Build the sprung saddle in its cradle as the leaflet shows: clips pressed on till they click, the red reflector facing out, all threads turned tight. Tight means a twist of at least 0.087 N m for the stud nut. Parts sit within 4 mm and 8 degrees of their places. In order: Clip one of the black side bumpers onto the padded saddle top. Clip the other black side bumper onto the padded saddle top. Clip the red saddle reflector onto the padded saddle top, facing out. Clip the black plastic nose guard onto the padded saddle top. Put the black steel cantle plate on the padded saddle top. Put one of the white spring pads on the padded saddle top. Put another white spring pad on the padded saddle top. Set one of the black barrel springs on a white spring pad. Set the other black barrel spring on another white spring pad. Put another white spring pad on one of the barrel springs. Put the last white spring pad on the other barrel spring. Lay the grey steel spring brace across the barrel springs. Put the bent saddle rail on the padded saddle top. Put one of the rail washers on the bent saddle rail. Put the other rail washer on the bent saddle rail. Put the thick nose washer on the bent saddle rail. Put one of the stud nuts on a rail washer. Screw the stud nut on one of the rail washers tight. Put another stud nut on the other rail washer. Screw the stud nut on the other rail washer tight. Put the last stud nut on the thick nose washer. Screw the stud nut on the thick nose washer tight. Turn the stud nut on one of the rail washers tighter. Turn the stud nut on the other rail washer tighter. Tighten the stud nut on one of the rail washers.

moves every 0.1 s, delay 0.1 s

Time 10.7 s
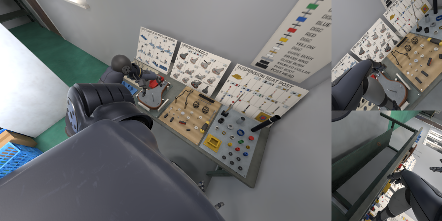C559 R562684230575530559434522572096t515488623i521606624m504606625r487607622l472604602e505606143 L483617354500600500422500437096t515512623i521394624m504394625r487393622l472396602e413608294 E550559

hold
hold
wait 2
L503499500500501500500
L507499500500502499500
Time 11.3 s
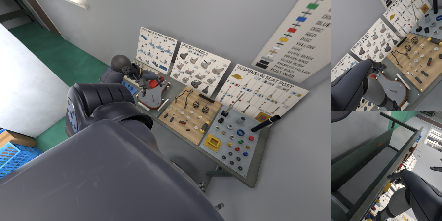C559 R561684230575530559435522573096t515488623i521606624m504606625r487607622l472604602e505605143 L483617354500600500422500437096t515512623i521394624m504394625r487393622l472396602e413608295 E550559

L512498499500504498500
L517498498500505498500
L522497497501507498500
L526496497501508497500e510503518
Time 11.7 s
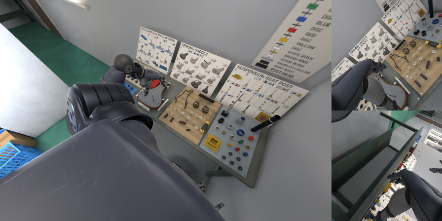C559 R561684230575530559435522573096t515488623i521606624m504606625r487607622l472604602e505605143 L489616353502600500419502442096t515512623i521394624m504394625r487393622l472396602e414608299 E550559

L529494496500510497500e512503521
L532493494501511497500e512501524
L534493492501512497500e512499526
L535492489501513497500
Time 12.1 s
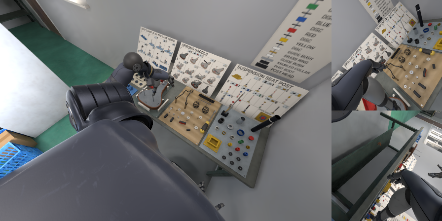C559 R561684230575530559435522573096t515488623i521606624m504606625r487607622l472604602e505605143 L502614351506600501411506455096t515512623i521394624m504394625r487393622l472396602e419609310 E550559

L536491488502514498500
L535491486502515499500
L533491485502515499500
L530492484503515500500e515487531
